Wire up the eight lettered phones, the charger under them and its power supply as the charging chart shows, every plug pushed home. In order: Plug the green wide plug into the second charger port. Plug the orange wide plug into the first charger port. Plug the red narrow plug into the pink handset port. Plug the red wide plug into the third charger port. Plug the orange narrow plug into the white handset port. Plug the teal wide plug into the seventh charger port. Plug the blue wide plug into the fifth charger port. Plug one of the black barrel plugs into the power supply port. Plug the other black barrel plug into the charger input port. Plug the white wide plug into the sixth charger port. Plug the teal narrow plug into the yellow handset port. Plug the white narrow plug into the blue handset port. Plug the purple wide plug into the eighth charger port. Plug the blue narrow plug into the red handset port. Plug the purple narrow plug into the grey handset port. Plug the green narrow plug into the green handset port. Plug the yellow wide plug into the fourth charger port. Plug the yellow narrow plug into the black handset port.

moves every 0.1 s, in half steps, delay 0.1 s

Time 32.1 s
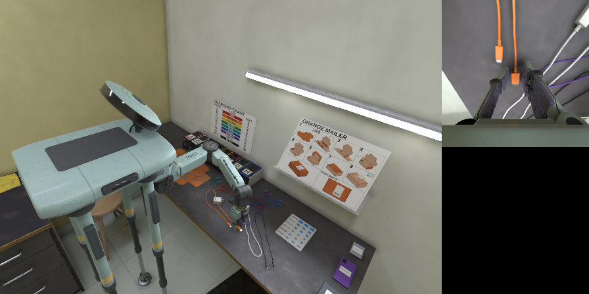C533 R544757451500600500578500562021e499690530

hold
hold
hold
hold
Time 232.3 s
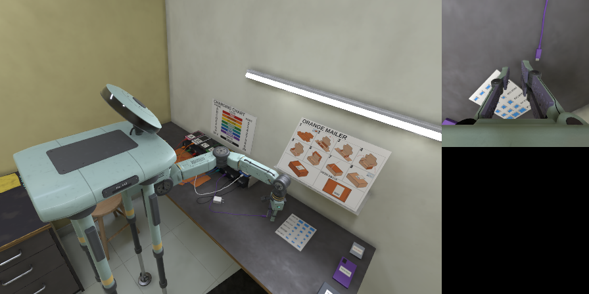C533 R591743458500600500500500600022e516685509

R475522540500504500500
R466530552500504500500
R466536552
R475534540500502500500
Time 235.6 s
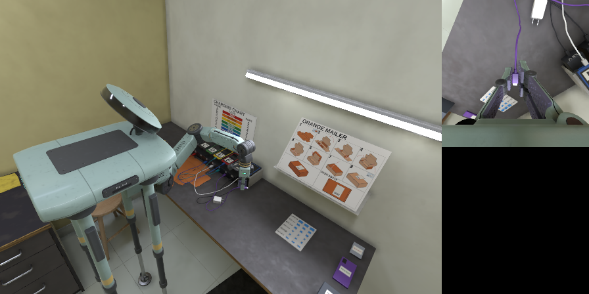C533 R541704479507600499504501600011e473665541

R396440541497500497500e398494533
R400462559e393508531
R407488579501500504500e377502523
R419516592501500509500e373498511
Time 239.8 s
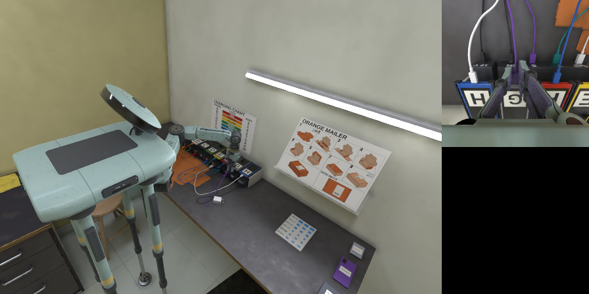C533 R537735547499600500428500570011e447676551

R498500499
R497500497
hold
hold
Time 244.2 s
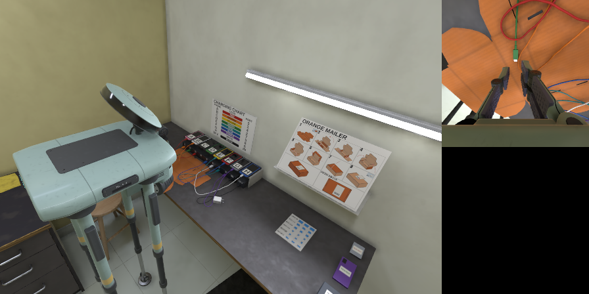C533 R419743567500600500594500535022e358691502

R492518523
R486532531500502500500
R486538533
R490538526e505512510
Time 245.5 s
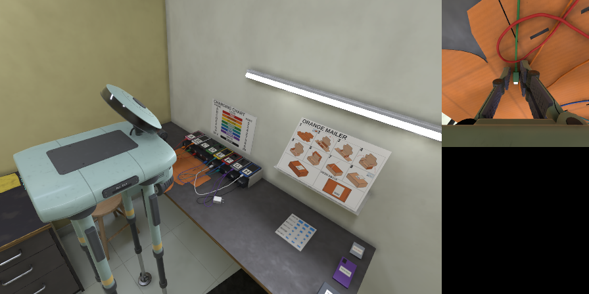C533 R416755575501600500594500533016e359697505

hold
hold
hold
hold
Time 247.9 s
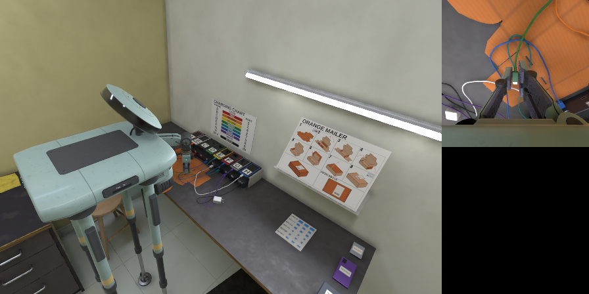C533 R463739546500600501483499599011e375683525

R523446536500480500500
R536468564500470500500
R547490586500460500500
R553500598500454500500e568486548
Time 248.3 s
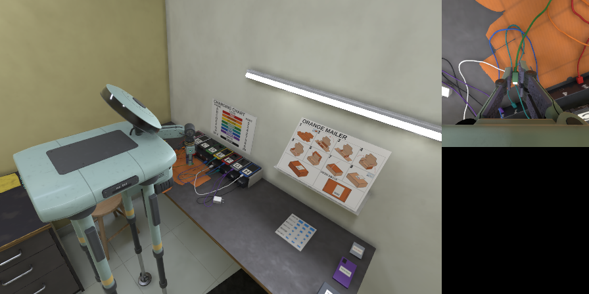C533 R469730557500600500463500593011e385677533

R557502602503454499500e573486546
R552502591503458499500e567492539
R541504575504466499500
R526512550504476499500
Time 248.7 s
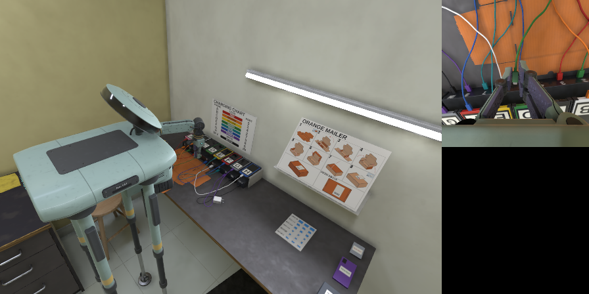C533 R481730577500600499436501576011e400675542

R516520531502486501500
R516518525
R520512522
R518508520
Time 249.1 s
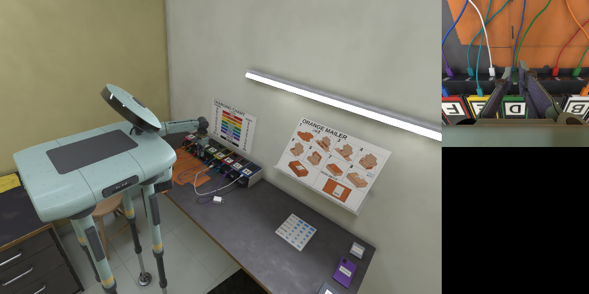C533 R485733584499600500429500570011e405677545

R514504514
R507502509
R504500506501500498500
hold
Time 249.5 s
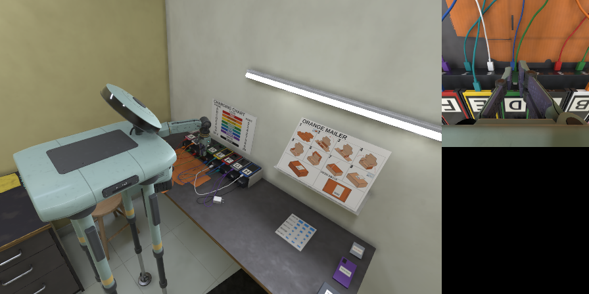C533 R488734587499600500429499570011e408678546

hold
hold
R505500504497498503500
R510500508496498505500
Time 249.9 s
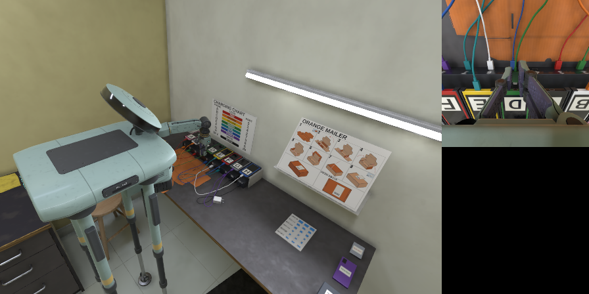C533 R488734588499600499429500570011e409678546

R513500511495498507500e534494510
R512500513493496506500e533490508
R512500513e529498508
R511500510499500502500e519498505
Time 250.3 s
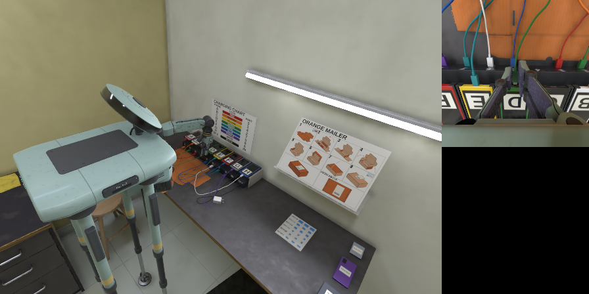C533 R491734590495600495427500568011e416677548

R510500508e512498502
R508500507
R508502507
hold
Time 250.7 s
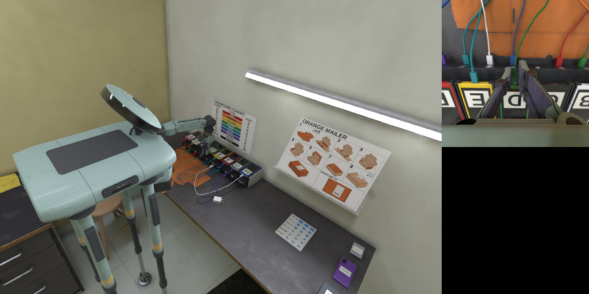C533 R492734591494600494427499569011e418677548

hold
hold
R508502507
R509500510
R511500510
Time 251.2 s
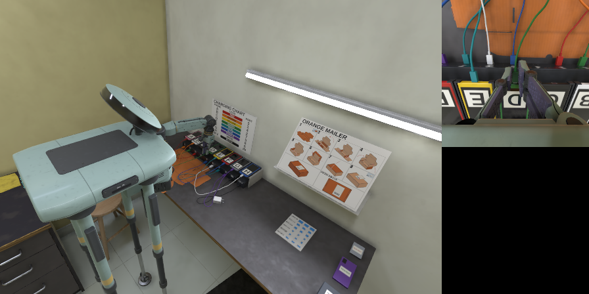C533 R492734592494600494427499569011e419677549

R510500508
hold
hold
R505502504
R500502500
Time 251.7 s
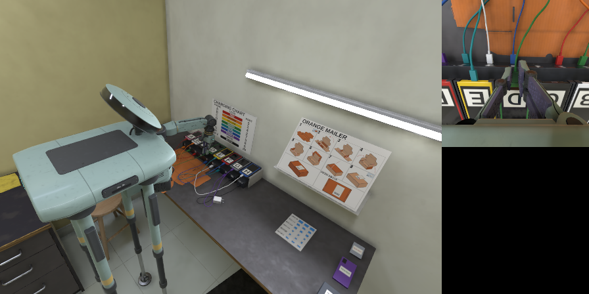C533 R492734592493600494427499569011e419677549

R499500497
R497500497
R497500497
hold
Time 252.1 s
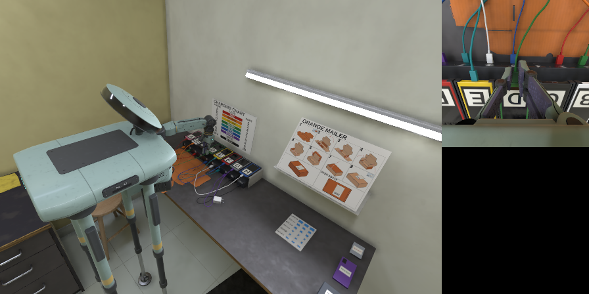C533 R492734591495600496427499569011e417677548

hold
R499500497497500501511
hold
R498500499500500500500
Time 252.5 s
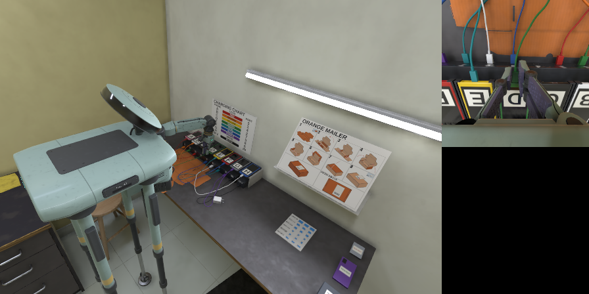C533 R492734591495600495427500569016e417677548

hold
R497496497
R495492492
R492476493
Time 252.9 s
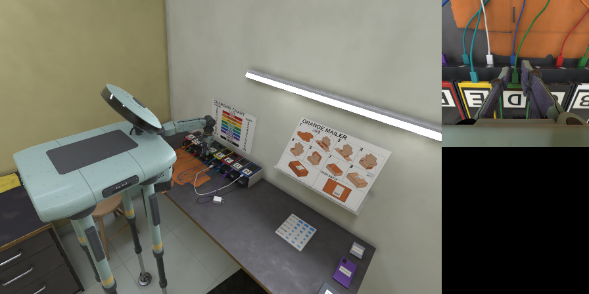C533 R491733591495600495427500569023e416677548

R496450499
R500442506500500500505e510468495
R499454515500504500500
R490474533501508498500
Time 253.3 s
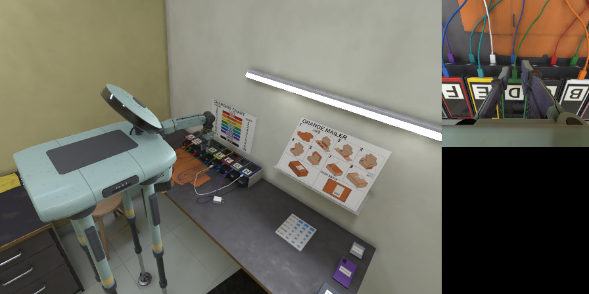C533 R491724591495600495428500569024e417672547

R482488560501516496500
R475498587503522497500
R470502604505526498500e533510508
R467502607506528496500e543510511
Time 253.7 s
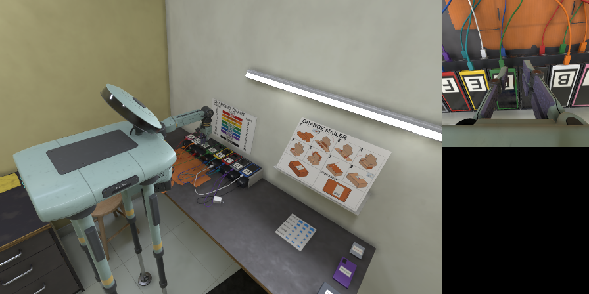C533 R486721606497600497437500578028e422674549

R472500594504526495500e548508509
R480502572503518497500
R487500546504512499500
R493500525504506499500
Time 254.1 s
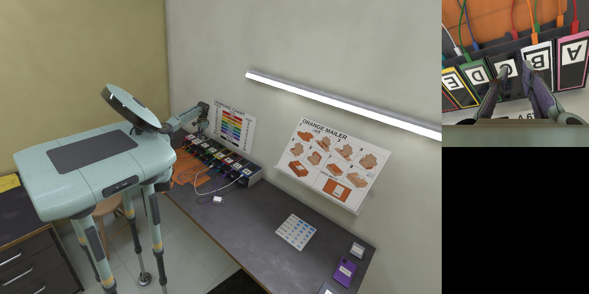C533 R481721624500600498451501587028e433676551

R497500509
hold
hold
hold
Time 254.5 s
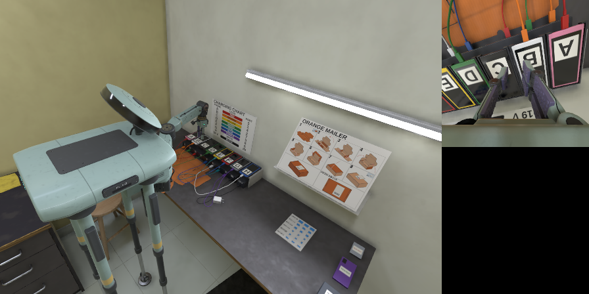C533 R480721626500600500452500588028e433676551

B500502504
B503507516
B506516533
B508523548
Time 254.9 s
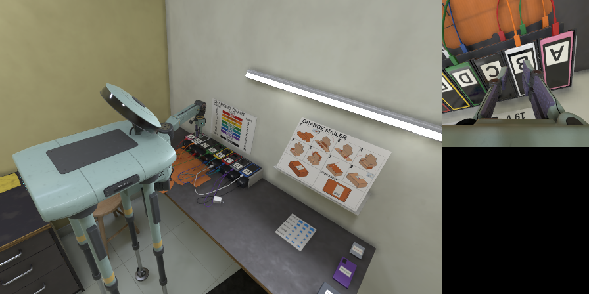C533 R469721633500600501448499585028e425676555

B508528558
B509530562
B509529559
B508526553
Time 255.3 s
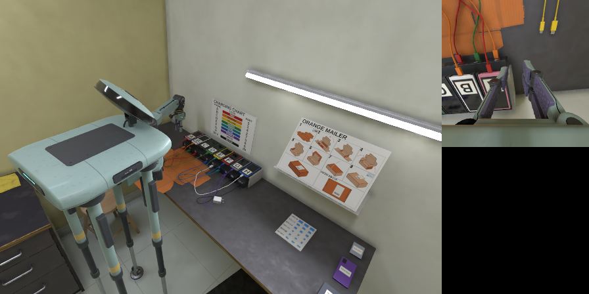C533 R423721653500600500433500575028e394676569

B506519540
B504511523
hold
R504500499
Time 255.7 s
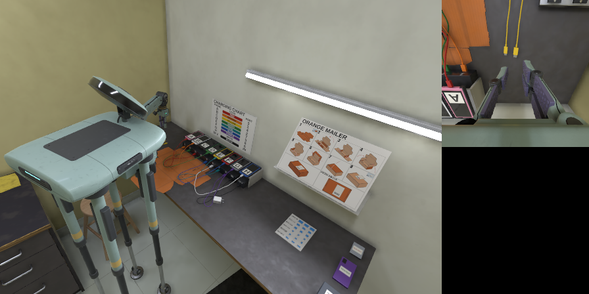C533 R401721660500600500428500569028e379676573

hold
hold
hold
hold
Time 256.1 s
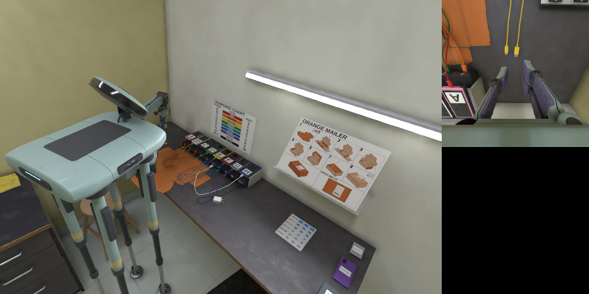C533 R402721659500600500428500569028e379676573

hold
R500514500
R500532500
R499558502
R499574502
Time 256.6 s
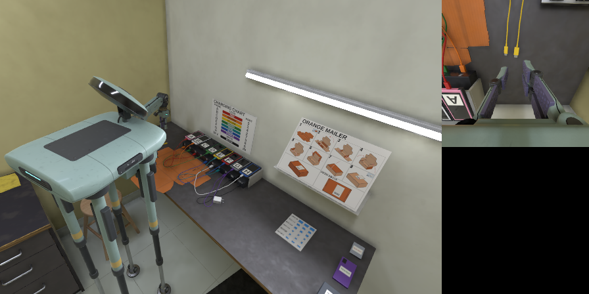C533 R402726660500600500428500569028e378679573

R499570502
R497554501e493522502
R500536500
R500522500
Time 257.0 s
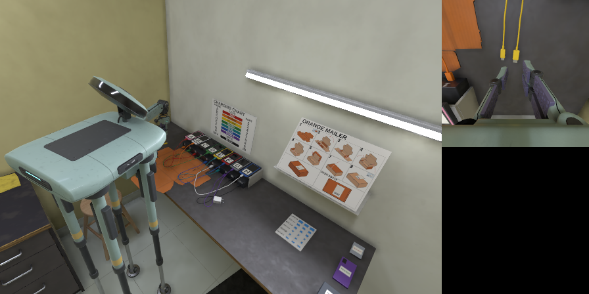C533 R402740660500600500428500569028e376685573

R499512502
R499508502
hold
hold
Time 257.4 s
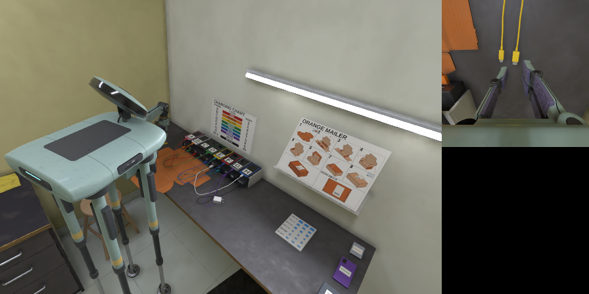C533 R402743660500600500428500569028e376686573

hold
R494510493500506500495
R486522486500510500500
R479538482500514500500
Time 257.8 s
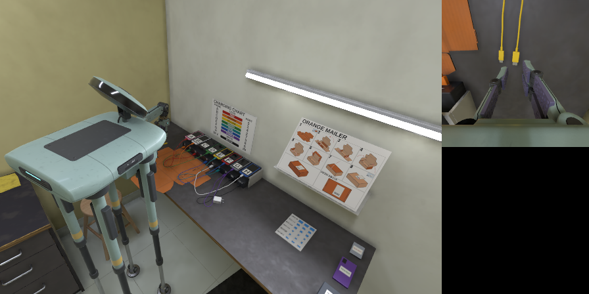C533 R401744659500600500430500571024e373688572

R477544481500516500500
R484542486500510500500
R492536493498506499500e490512492
R497528497
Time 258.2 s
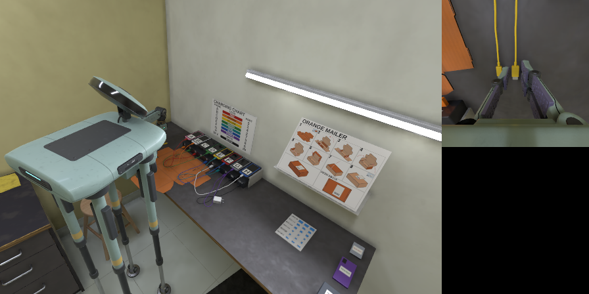C533 R397753656500600500436500577023e368692570

R498518499500500500500
R500510500
hold
hold
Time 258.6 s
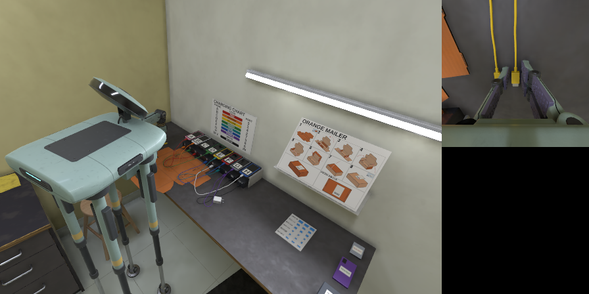C533 R397756655500600500437500577023e368693570

R500502500500500500490
R500502500500500500490
R500502500500500500490
R500502500500500500491
R500502500500500500492
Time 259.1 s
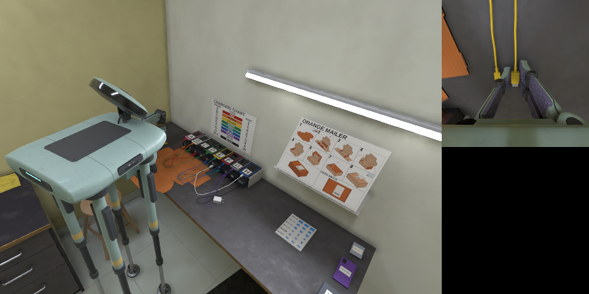C533 R397757655500600500437500577015e368693570

R500502500500500500492
R500502500500500500492
hold
hold
R499490496
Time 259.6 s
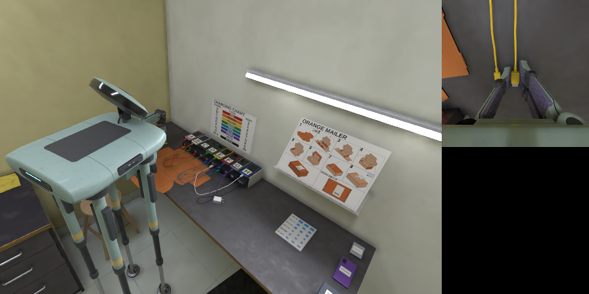C533 R396757655500600500437500577015e368693570

R500472489
R501442481
R500418472e476456483
R499402463e475446480
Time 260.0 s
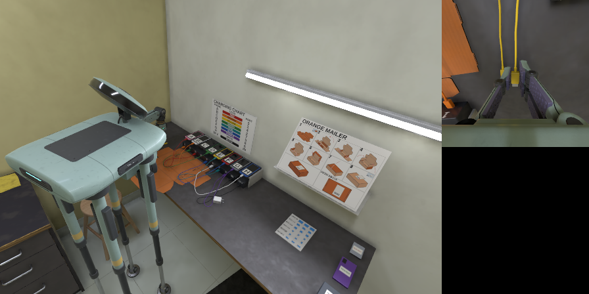C533 R397745651500600501437499577015e363687567

R499392457e474444473
R505392444e471444468
R513400430e469446463
R523420415e463456457
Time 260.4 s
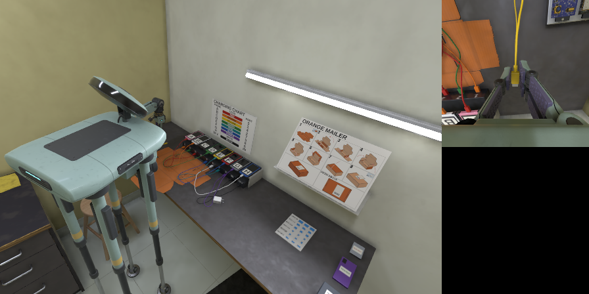C533 R398723640500600501437499577015e356675560

R530438400e458464451
R533452393e462470452
R535458392e467472452
R542462390e472474456
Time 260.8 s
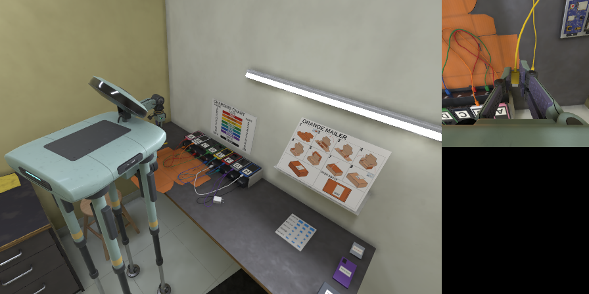C533 R405711617499600502437498577015e348668548

R550470393e481476465
R565490403e494482483
R580512414e508490503
R593526421e519492518
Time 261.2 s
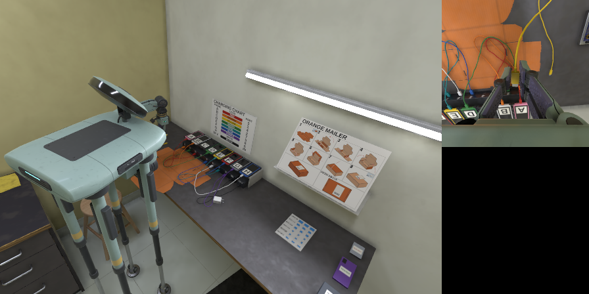C533 R418709595499600501437499577015e346663544

R594530428e529492530
R598534429e538490537
R601538439e547508553
R601544469499496497500e561530571
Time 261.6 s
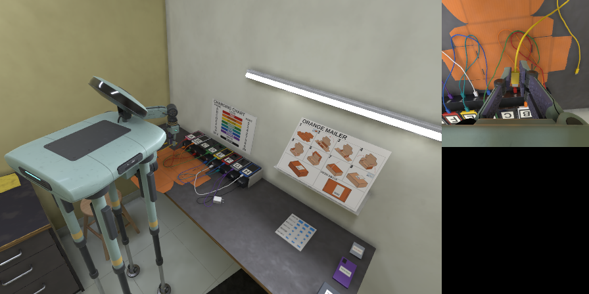C533 R439716581499600501437499577015e354662552

R604550502499492497500
R603552531499490497500
R598552551501488498500
R586550555501488498500
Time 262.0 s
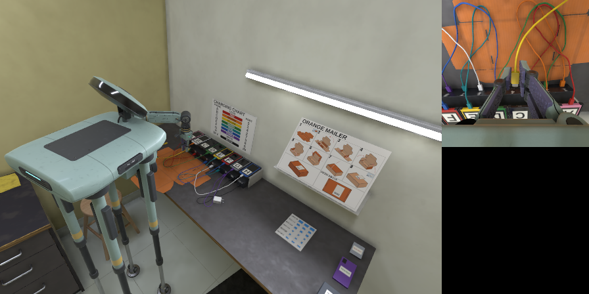C533 R461727585499600499431500573015e373667568

R578550550503490499500e577520541
R552556534503494499500e550524527
R529562519e528526517
R510558508
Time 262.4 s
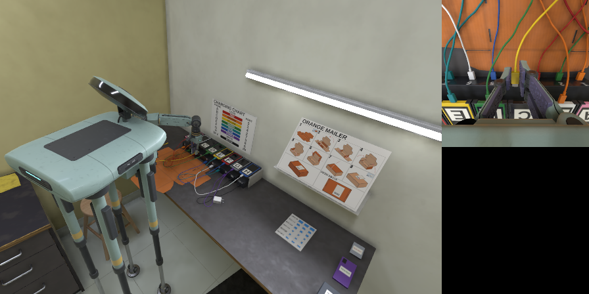C533 R473739593499600499428500569015e385673574

R503552503
R501546503
R501540503
R501530503
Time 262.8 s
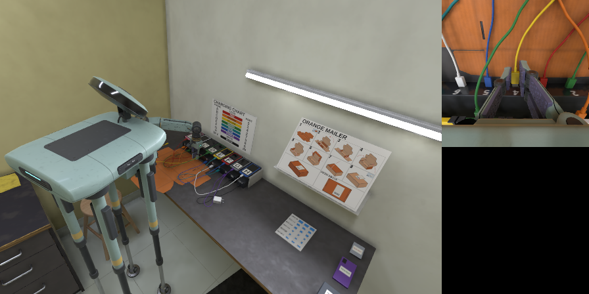C533 R473750593500600500428500569015e385679576

R501520503
R500512500
R500506500
hold
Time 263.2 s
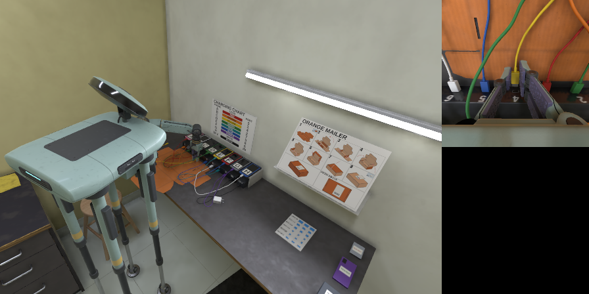C533 R474753594500600500428500569015e386680576

hold
R500500500
hold
R502500501
R506500507
R510500512500498500500e514494503
R513500516
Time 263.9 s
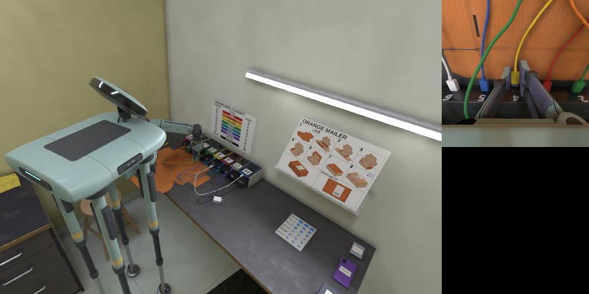C533 R475753595500600500427500569015e387680577

R513498516
R512500513
R511500510
R509500510
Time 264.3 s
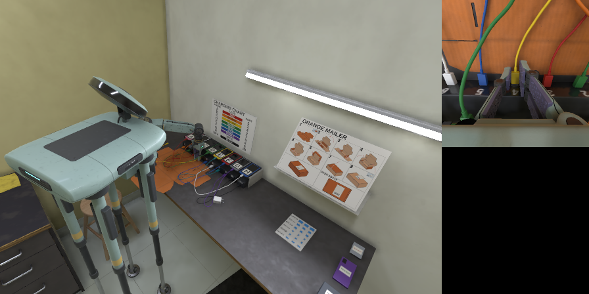C533 R477753597499600499427500569015e390680578

hold
R506502507503500497500
hold
hold
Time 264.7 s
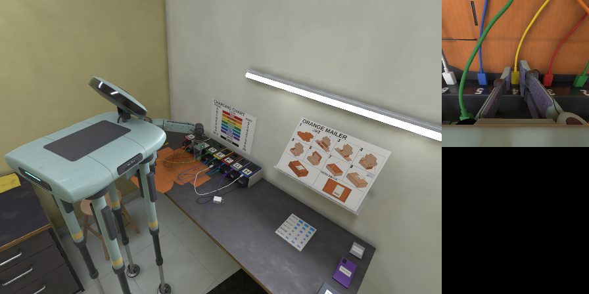C533 R477753597499600499427500569015e390680578

R509500510
R512500513
R514500514
R509500510
